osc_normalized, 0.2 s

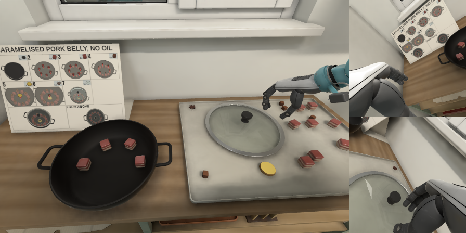R 432 -494 118, 4 1 -100, 99 16 4, 39, tips 15 20 124, 21 74 125, 4 74 126. L 410 330 264, 0 0 -100, -100 0 0, 96, tips 15 12 123, 21 -106 124, 4 -106 125. Base. Head -26 42. Camera 217 -36 438, 67 -32 -66, -43 -90 0

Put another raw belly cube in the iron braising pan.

[-0.073, -0.322, -0.018, 0.009, 0.024, -0.141, 0.19, 0.000, 0.000, 0.000, 0.000, 0.000, 0.000, 0.000, 0.000, 0.000, 0.000, 0.000, 0.000, 0.000, 0.000, 0.000, -1.00, 0.000, 0.000, 0.000, 0.000, 0.000, 0.000, 0.000, 0.000, 0.000, 0.000, 0.000, 0.000, 0.000, 0.000]
